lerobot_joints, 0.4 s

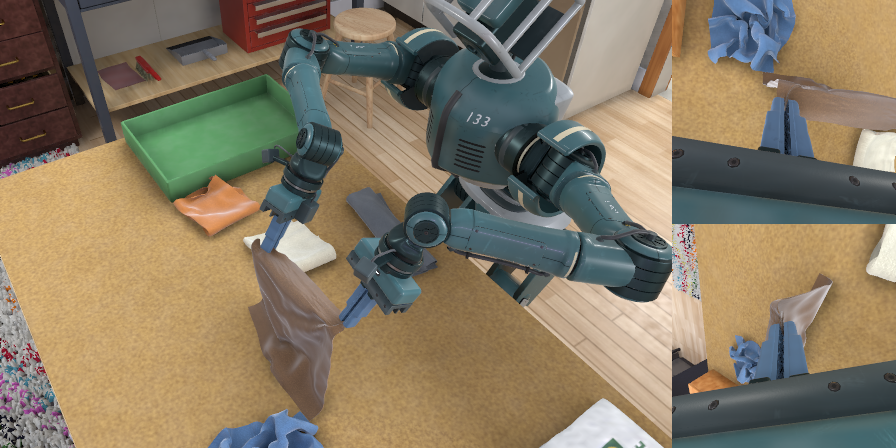R joints 111 3 -98 75 -97 79 137, 565 49 201, 50 0 -87, -78 -44 -44, 3. L joints 120 60 -104 101 -87 71 44, 540 279 228, 49 -13 -86, -1 -99 15, 3. Torso joints 279. Base. Camera 871 787 999, -37 -62 -69, -86 51 1
{"right_j1.pos": 110.7, "right_j2.pos": 2.9, "right_j3.pos": -98.4, "right_j4.pos": 74.5, "right_j5.pos": -96.5, "right_j6.pos": 79.4, "right_j7.pos": 137.0, "right_grip.pos": 3, "left_j1.pos": 119.9, "left_j2.pos": 59.8, "left_j3.pos": -104.1, "left_j4.pos": 101.5, "left_j5.pos": -86.8, "left_j6.pos": 71.2, "left_j7.pos": 44.1, "left_grip.pos": 2, "t1.pos": 278.5, "forward.pos": 0.0, "left.pos": 0.0, "turn_left.pos": 0.0}

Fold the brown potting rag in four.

{"right_j1.pos": 110.4, "right_j2.pos": 5.3, "right_j3.pos": -99.2, "right_j4.pos": 85.6, "right_j5.pos": -97.8, "right_j6.pos": 80.2, "right_j7.pos": 145.6, "right_grip.pos": 4, "left_j1.pos": 119.4, "left_j2.pos": 65.8, "left_j3.pos": -104.8, "left_j4.pos": 111.5, "left_j5.pos": -89.8, "left_j6.pos": 71.4, "left_j7.pos": 49.0, "left_grip.pos": 4, "t1.pos": 278.5, "forward.pos": 0.0, "left.pos": 0.1, "turn_left.pos": 0.0}
